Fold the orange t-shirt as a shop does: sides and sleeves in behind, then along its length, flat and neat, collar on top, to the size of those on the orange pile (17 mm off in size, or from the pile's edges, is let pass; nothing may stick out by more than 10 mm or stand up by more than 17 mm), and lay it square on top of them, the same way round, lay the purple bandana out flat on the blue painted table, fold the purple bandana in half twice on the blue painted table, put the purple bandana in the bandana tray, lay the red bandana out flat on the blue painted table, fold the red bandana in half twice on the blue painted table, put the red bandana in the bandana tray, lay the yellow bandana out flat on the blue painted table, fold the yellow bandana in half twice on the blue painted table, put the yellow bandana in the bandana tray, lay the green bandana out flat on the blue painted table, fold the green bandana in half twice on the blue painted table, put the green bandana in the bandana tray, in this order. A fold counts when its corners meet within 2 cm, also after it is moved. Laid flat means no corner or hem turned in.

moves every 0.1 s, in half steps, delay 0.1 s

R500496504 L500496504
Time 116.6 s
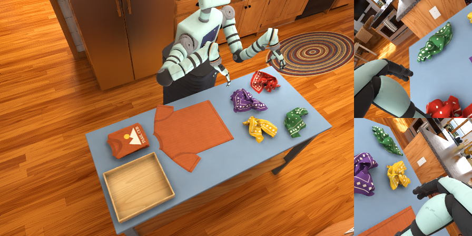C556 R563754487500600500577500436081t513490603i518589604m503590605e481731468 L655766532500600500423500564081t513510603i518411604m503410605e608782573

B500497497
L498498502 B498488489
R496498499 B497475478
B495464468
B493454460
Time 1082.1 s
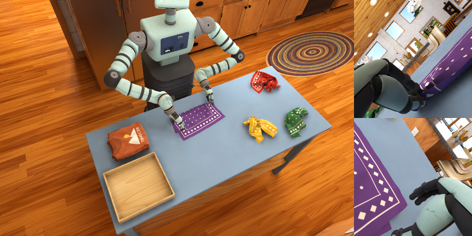C556 R501801436502600498576497435057t513504604i518574606m503574605e415728460 L556813492526581447465559573000t513472605i518460605m507459606e602773563

hold
R500496500500500500500
hold
hold
R502502502500498500500t500498500i499503500m500502500
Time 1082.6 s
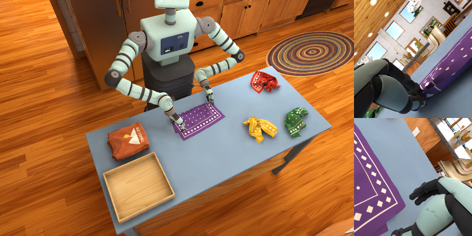C556 R502801435501600498577498436057t513504604i518574606m503574605e416728459 L556813492526581447465559573000t513472605i518460605m507459606e602773563

R504508500500496500500
R507512495500494500500
R513516490500492500500
R513520490500492500500
R513522492500492500500
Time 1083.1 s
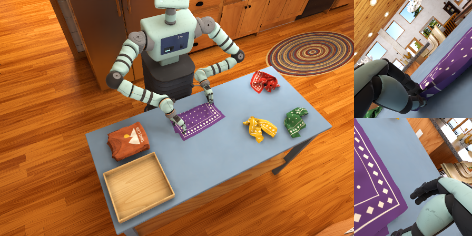C556 R503804434501600499579498439061t513503604i517576606m503575605e418729459 L556813492526581447465559573000t513472605i518460605m507459606e602773563

R511522495500494500500
R508520497500496500500
R502518498
R500516502
R498514502
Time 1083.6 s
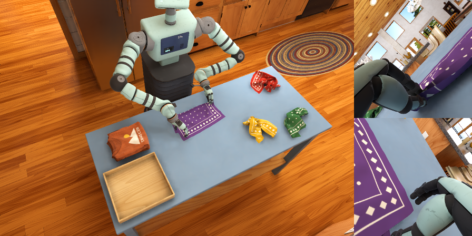C556 R506811432501600499582499443061t513503604i517576606m503576605e422733458 L556813492526581447465559573000t513472605i518460605m507459606e602773563

R498514502
R500512502
R500510502
R498508502
R498504502
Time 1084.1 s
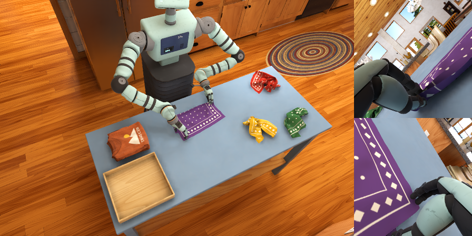C556 R506816432501600499582499443061t513503604i517576606m503576605e422737458 L556813492526581447465559573000t513472605i518460605m507459606e602773563

hold
R500498502
hold
Rm501501500
Rm501502500
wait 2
Rt500499500m500501500
R500500502
hold
R498498502
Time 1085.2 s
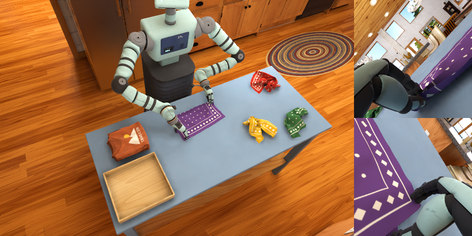C556 R506816432501600499582499443062t512502604i517576606m504577605e423737458 L556813492526581447465559573000t513472605i518460605m507459606e602773563

Rt501500501 L498498502
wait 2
Ri500501500
Rt500505500i500497500m500498500
Rt501512500i500493500m500496500
Rt501519499i500488500m500493500
R498500502t501521498i500488500m500492500
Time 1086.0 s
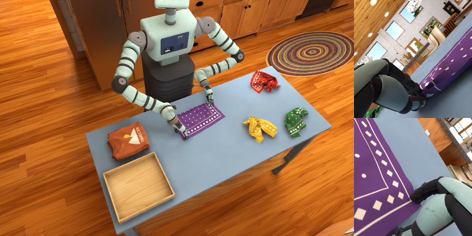C556 R506816432501600499582499443055t513506605i517572606m504575605e423737458 L556813492526581447465559573000t513472605i518460605m507459606e602773563

R499500504500498500500t501520496i500487498m500490499
R499500504t501515497i500488498m500488499
R496498502500498498500t500506498i500492498m500490499
R497498504t500499501i500497500
R497498504498498500500t499496501m500496500
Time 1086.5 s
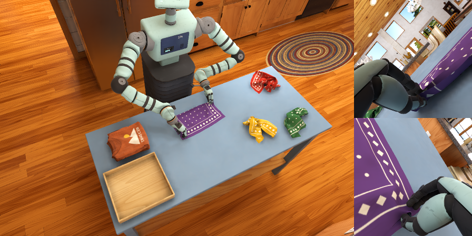C556 R506817432502600500583498444017t514529602i517555604m504560604e422737458 L556813492526581447465559573000t513472605i518460605m507459606e602773563

R497498504498496500500t499496502i500501501
R497498504t499496501
R497498504500498500500t500495501i500502501m500501501
R497500504500496500500t500492501i500505501m499504501
R497500504t500490501i500507500m499506501
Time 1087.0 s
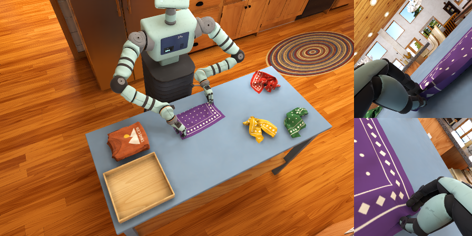C556 R505816433502600499585498447021t513524603i517557605m504558605e421737458 L556813492526581447465559573000t513472605i518460605m507459606e602773563

R497500504500496500500t500490501i501507500
R497500504500496500500t500491501i501506500m500503500
R494500503500496500500t500492501i500502500
R494500503500496500500
R497502504500496500500t500501500i500497500m500497500
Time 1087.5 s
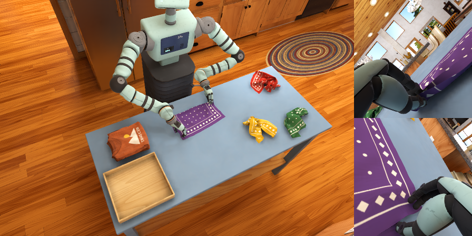C556 R504816433502600499587498450036t513515604i518565605m503564605e421736458 L556813492526581447465559573000t513472605i518460605m507459606e602773563

R497500504500496500500t500505500i500496500m500495500
R495500505500494500500i500496500
R497500504500494500500t500504500i500496500m500496500
R497500504500494500500t500504500m500499500
R497502504500494498500t501512498i500493499m500496499
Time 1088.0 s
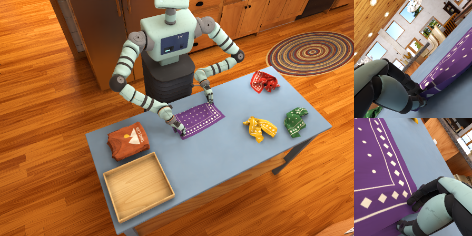C556 R504816434501600499589499454028t513519604i518560605m503558605e421735458 L556813492526581447465559573000t513472605i518460605m507459606e602773563

R499502504500494498500t502520495i500488497m500493498
R497502504500492500500
R497500504500492500500t501509497
Rt499499501i500500501m500498501
Rt499494502i500502501m500500501
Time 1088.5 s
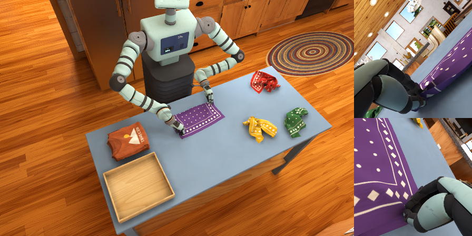C556 R503817435502600499592498460002t514536600i518549603m503552603e421733458 L556813492526581447465559573000t513472605i518460605m507459606e602773563

Rt499494502
Rt499495502i500502501m500500501
Rt499489503i500508502m500508502
R500498502t499488503m500509502
Rt499487502m500510501
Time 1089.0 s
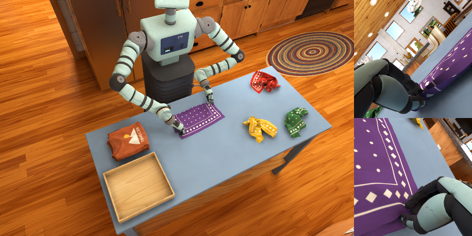C556 R503816435502600499592498460013t513528604i518554605m503554605e421733458 L556813492526581447465559573000t513472605i518460605m507459606e602773563

Rt500489501
Rt500491500
Rt500492500m500499500
Rm500497500
hold
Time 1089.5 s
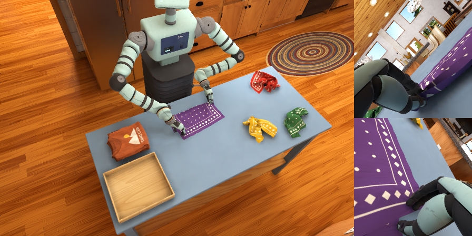C556 R503816435502600499592498460028t512518604i518558606m503561605e421733458 L556813492526581447465559573000t513472605i518460605m507459606e602773563

Rt500497501m500497500
Rt500499501
Rm500498500
Rt501500501
Rt501501501m500501500
R498496502t501505500i500498500m500499500
Rt501509498i500494499m500497499
R500492500t501517495i500489497m500493498
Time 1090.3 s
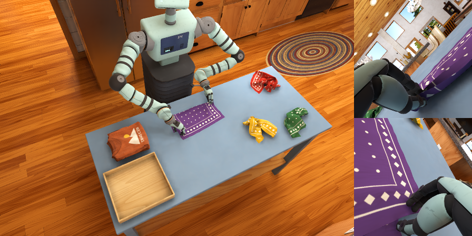C556 R503816435501600499592499460026t513519605i518558606m503557605e421733458 L556813492526581447465559573000t513472605i518460605m507459606e602773563

R500482502t500502500i500499500m500499500
R499476504
R499476504m500503501
R500480502t500492501i500507501m500506501
R500486502t500492500i500508500m500507500
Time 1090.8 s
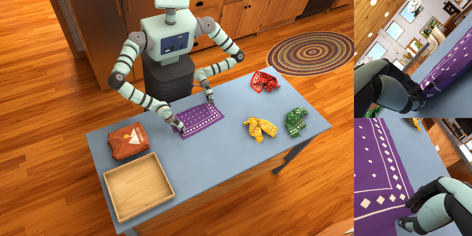C556 R503812435502600499592498460018t513524605i518555605m503555605e420730458 L556813492526581447465559573000t513472605i518460605m507459606e602773563

R498490502500502500500
R499492504500506500500
R499494506500510500500
R497494506500514500500m500501500
R497494506500520500500
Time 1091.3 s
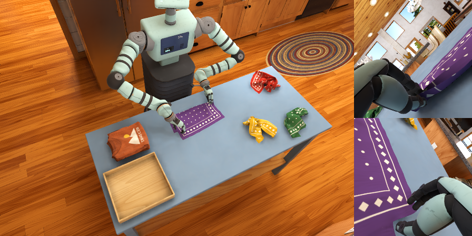C556 R503810435502600499589498455032t513517605i518562605m503562605e418730459 L556813492526581447465559573000t513472605i518460605m507459606e602773563

R495494509500524500500
R495494511500526500500
R495496511498530500500
R495496511498532500500
R496494513500534500500
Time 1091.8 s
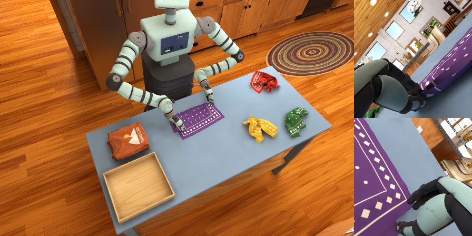C556 R502809437501600498575498434033t513517605i518562605m503562605e416734459 L556813492526581447465559573000t513472605i518460605m507459606e602773563

R496494513500536500500
R494496513500538500500
R494496513500538500500e518508496
R494496513500538500500
R496496513500538500500
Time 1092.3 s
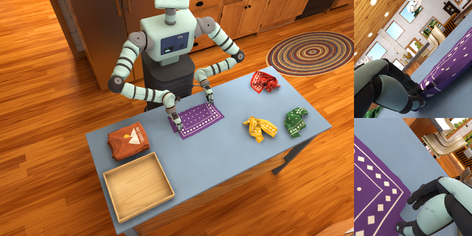C556 R500809440501600498547498412033t513517605i518562605m503562605e418738459 L556813492526581447465559573000t513472605i518460605m507459606e602773563

R496494513500536500500
R494496513498534502500
R493496511498532502500
R495496511500530500500
R497496510500528500500
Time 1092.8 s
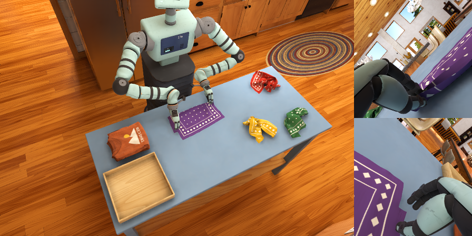C556 R498808443500600498516498401033t513517605i518562605m503562605e424740458 L556813492526581447465559573000t513472605i518460605m507459606e602774563

R497496508500524500500
R497498506500520500500
R497498504500516500500
R497496504500510500500
R499496504500506500500
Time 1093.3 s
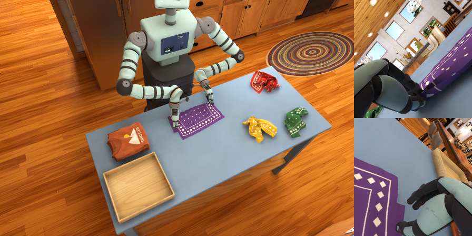C556 R498808445500600498496498400033t513517605i518562605m503562605e428742458 L556813492526581447465559573000t513472605i518460605m507459606e602774563

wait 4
R498498502
hold
hold
R498500500t500499500m500501500
R498504500
R498508502
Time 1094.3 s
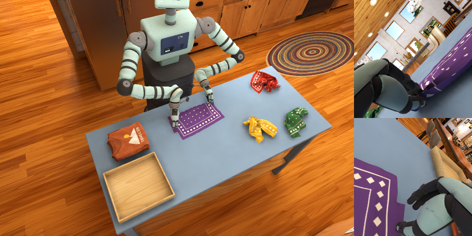C556 R498808445500600498495498400033t513517605i518562605m503563605e429742458 L556813492526581447465559573000t513472605i518460605m507459606e602774563

R498512502500502500500
R500516502
R500518502500504500500
R498518502
R498516502502502500500e506504501
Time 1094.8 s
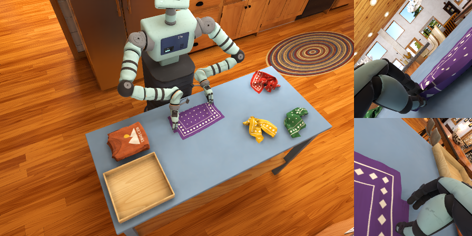C556 R498813445500600498493498400034t513516605i518562605m503563605e430745458 L556813492526581447465559573000t513472605i518460605m507459606e602774563

R500510502
R500504502
hold
hold
hold
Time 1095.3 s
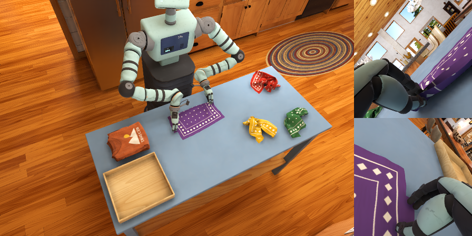C556 R498816445500600499492499400034t513516605i518562605m503563605e430746459 L556813492526581447465559573000t513472605i518460605m507459606e602773563

R498498502t500499500i500501500
R498502502
R498504502
R498504502
Rt500498500
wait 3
Rt500497501
hold
hold
R498504502498498500500t500491500i500506500m500506500
R499504504498494500500t500487500i500508500m500508500
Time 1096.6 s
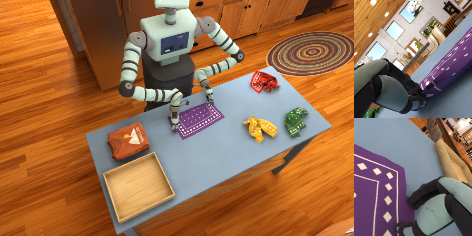C556 R498816445500600500492500400034t513516604i518563605m503563605e430746459 L556813492526581447465559573000t513472605i518460605m507459606e602773563

R497504504498492500500t500486500
R495504507500492500500t500487500
R495504509500490500500t500490499
R497502506498490500500
R497502506498492502500
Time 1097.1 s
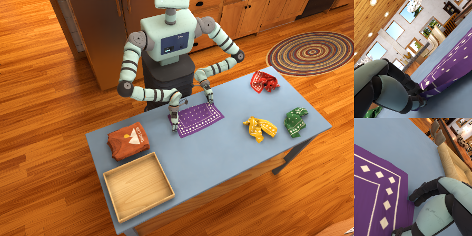C556 R497816446500600499499499400054t513504604i518571605m503571605e428746459 L556813492526581447465559573000t513472605i518460605m507459606e602773563

R497504506498492502500t499503501i500497500m500499500
R497504506498492500500t500512501i500494500m500497500
R495504507500492500500t500519500i500490500m500495500
R495504507500492500500t499515500i500493500m500497500
R495504505498492500500t499503500i500503500m500504500
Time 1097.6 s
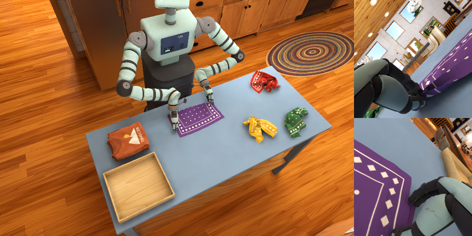C556 R497816447500600499506499400047t514508605i518566605m503568605e427745459 L556813492526581447465559573000t513472605i518460605m507459606e602773563

R494504503498494500500t499489500i500514500m500511500
R494504503498494500500t498485500i500517500m500512500
R495504505498492500500t498483500
R495506507t498485499
R495504509500494500500t498488498
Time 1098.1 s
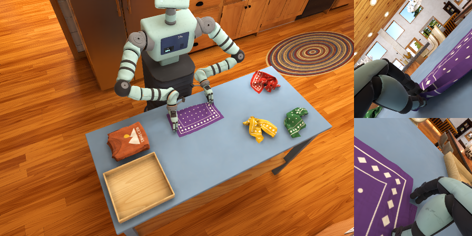C556 R496816447500600499513499401062t513504605i518578606m503578605e425745459 L556813492526581447465559573000t513472605i518460605m507459606e602773563

R495504509500494500500
R497502506498494500500
R497502506498494500500
R497504506500494500500t500493499i500507500m500507501
R495504507500496500500t500490497i500509499m500511500
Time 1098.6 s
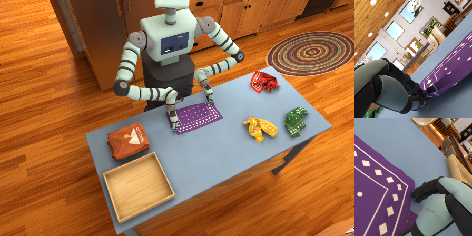C556 R496817449500600499518499402073t512494604i518580605m503580605e423745459 L556813492526581447465559573000t513472605i518460605m507459606e602773563

R495504507500496500500t500489497i500509498m501512500
R497504504500494500500t500493497i500508497m500511499
R497502504t500501500i500502499m500508499
R495502505500496500500t501505502
R495502507500496500500t500506503m500502500
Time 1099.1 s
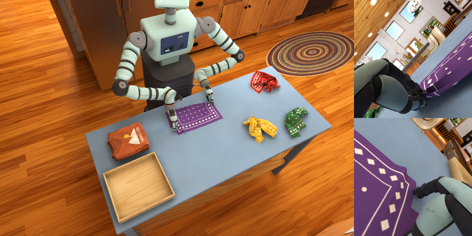C556 R495817450500600498522498402081t512484601i518589604m503593605e422745460 L556813492526581447465559573000t513472605i518460605m507459606e602773563

R495502507502496502500t500506503i500501500m500497501
R497504506502496502500t499506502m500495501
R497504504t499505502m500495501
Rm500495501
Rt498505501m500495500
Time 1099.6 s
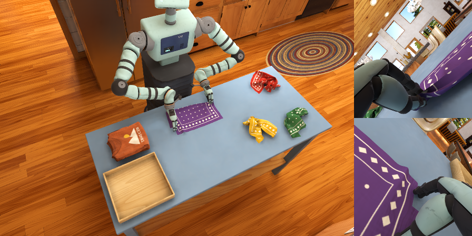C556 R494817451500600499525499403081t514489603i518589604m503592605e421744460 L556813492526581447465559573000t513472605i518460605m507459606e602773563

Ri500499500m500494500
hold
Rm500495501
Rt498505501
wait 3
Rt499505501m500497501
hold
Rt499506501
Rm500497501
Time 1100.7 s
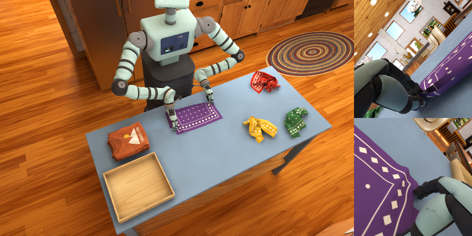C556 R494817451500600499525499403081t512491603i518588604m503589605e421744460 L556813492526581447465559573000t513472605i518460605m507459606e602773563

Rm500496502
hold
hold
Rt500501499
Rt501501500
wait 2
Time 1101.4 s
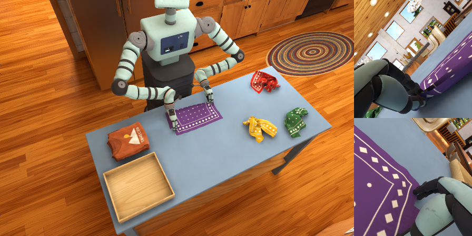C556 R494817451500600498525498403081t512494603i518588604m503589606e421744460 L556813492526581447465559573000t513472605i518460605m507459606e602773563

Rm500497500
Rt502502500m500498500
hold
hold
Rt502502501
hold
R498504502500500500500t503502501
hold
hold
Rm499498500
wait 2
Rt503501500
Rm500499500
Rm500499501
Rt503501501
Rm500499501
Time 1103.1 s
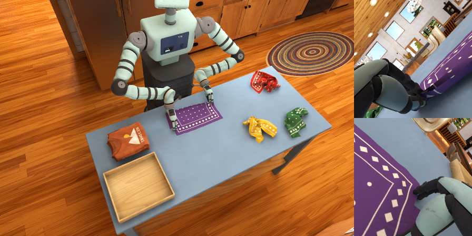C556 R494817451500600499526499403081t513494603i518588604m503588605e421744460 L556813492526581447465559573000t513472605i518460605m507459606e602773563

Rt503501501m500500501
hold
Rt503501499
hold
Rt503500500m500501500
Rt502501501
Rm500501499
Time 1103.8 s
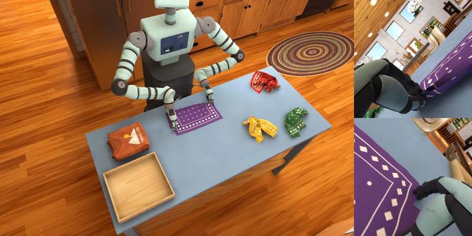C556 R494817451500600498525498403081t515494603i518588604m503588606e421744460 L556813492526581447465559573000t513472605i518460605m507459606e602773563

Rt501501500
hold
Rt500501500
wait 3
Rt499502500
hold
hold
Rm500500501
hold
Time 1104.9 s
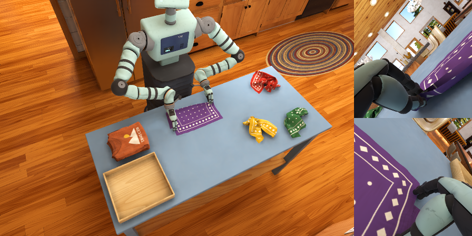C556 R494817451500600499525499403081t514494603i518588604m503589605e421744460 L556813492526581447465559573000t513472605i518460605m507459606e602773563

Rt499501501
R498496500500500500500t498503501i500499501m501498501
R498494500
R498490502m500499500
R498478502t499499500
R498470502t500496500
R500470504
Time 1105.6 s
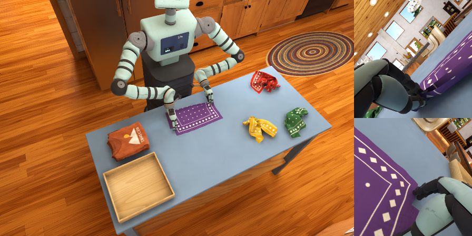C556 R494814451500600499525499403078t512497604i518588605m504588606e420743460 L556813492526581447465559573000t513472605i518460605m507459606e602773563

R500472504500498500500t500507501i500495501m500496500
R496476500500496500500t500507501i500489501m500491500
R494476501498492498500t500507500i500488500m500489499
R492476503498486498500t500504500i500491500m500489500
R491478505500480500500t500503500i500498500m500495500
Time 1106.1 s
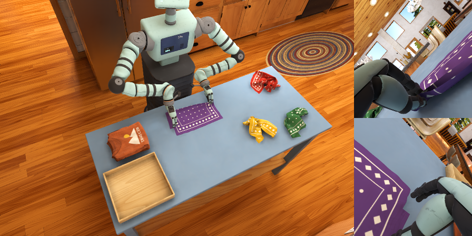C556 R494808451500600498529498404066t512500605i517577606m503580606e418739460 L556813492526581447465559573000t513472605i518460605m507459606e602773563

R489478505500476500500t500501500m500499500
R487478506498474498500t500506500i500497500m500499500
R485480506498472498500t500501500i500501500m500498500
R485482506498470498500t500502500m500499500
R485484506498470498500t501510500i500496500m500495500e467476514
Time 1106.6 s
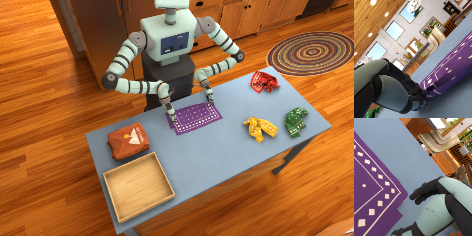C556 R490802452502600497550497413056t512505605i517573606m503575605e408733462 L556813492526581447465559573000t513472605i518460605m507459606e602773563

R485486508498470498500t500499500i500501500m500500499e469474514
R487490508498470498500t500507500i500497500m500497500
R489494507500470498500t500500499i500501500
R489496509500472496500t500507499i500494499m500492500
R487498510499472492500t500504500i500491499m500495500
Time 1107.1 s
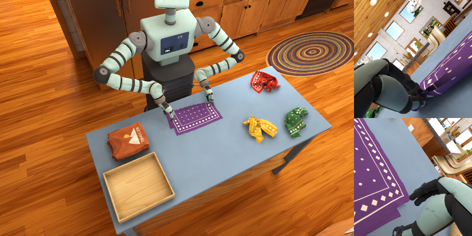C556 R487800453504600496573494431050t513510605i517573606m504571605e400727466 L556813492526581447465559573000t513472605i518460605m507459606e602773563

R487502510499470492500t500504500i500490499m500495500
R487502512499468492500t500503500i500495500m500495500
R485502512499466492500t499500500i501500500m500499500
R485502512497464490500t500508499i500496499m500497499
R488504514497462490500t500500501i500499500m500498500
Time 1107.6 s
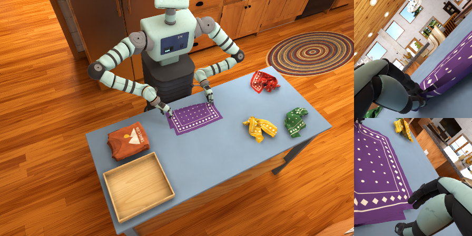C556 R483801456512599497589487456036t513515604i518564605m504564605e392725471 L556813492526581447465559573000t513472605i518460605m507459606e602773563

R488506514499462492500t500503500i500498500m500498500
R488504514499464492500t501509498i500494499m500495499
R488504514499464490500t500500499i500499500m500499500
R488504514499466490500t500498500
R490502513497468492500i500503501m500502501
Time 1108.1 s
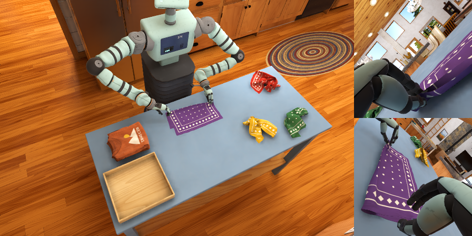C556 R480803459522598501597478490024t513522603i518559604m504560604e395716470 L556813492526581447465559573000t513472605i518460605m507459606e602773563

R490504513499468494500
R490504513499470494500e521492489
R489504511499474494500e511506493
R491502509500478496500e505506495
R495500509500482496500e503504496
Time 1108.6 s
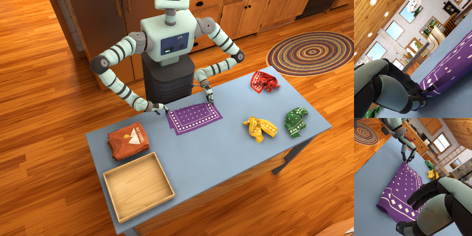C556 R477804462528596506594471518032t513517604i518562605m504562605e401712467 L556813492526581447465559573000t513472605i518460605m507459606e602774563

R497502508500486496500e503510496
R497500504500490498500e500504498
R499500504500494500500
hold
hold
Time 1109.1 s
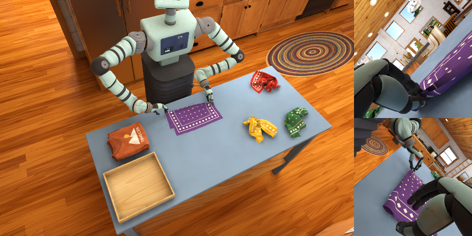C556 R476805463529595509590469530032t513517604i518562605m504562605e401714467 L556813492526581447465559573000t513472605i518460605m507459606e602774563

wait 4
R502496502
hold
hold
hold
R504498500t500495500i500505500m500505500
R509498495498498502500
R517498488497496504500
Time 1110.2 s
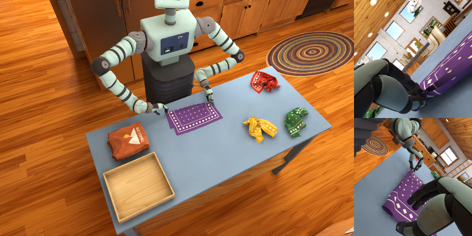C556 R477805463529595509590469530033t513516604i518562605m504562605e402714467 L556813492526581447465559573000t513472605i518460605m507459606e602774563

R524498483497494504500
R534498480497492506500
R539498473495492509500
R541500471495490511500e558498481
R544500468493490511500e562502482
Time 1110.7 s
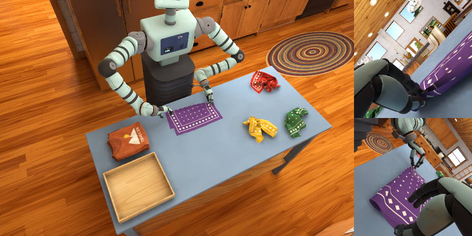C556 R484805457523597508590475536042t512512604i518567605m504567605e412712462 L556813492526581447465559573000t513472605i518460605m507459606e602774563

R546500466493490511500e570500483
R548498466493490511500e575498487
R546502466493490511500e565508490
R546500466493490511500e560514493
R543502471495490511500e556518495
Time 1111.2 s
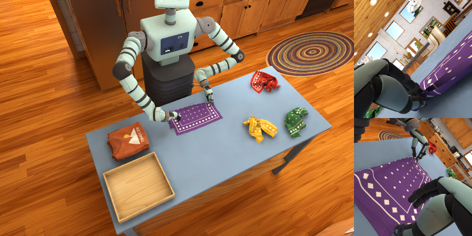C556 R496806447512599505588487546042t512512604i518567605m504567605e431712458 L556813492526581447465559573000t513472605i518460605m507459606e602773563

R537502473495490509500e554522495
R531502476495492507500e544520499
R526504481495494507500e540516501
R519502488
R513504494498498502500
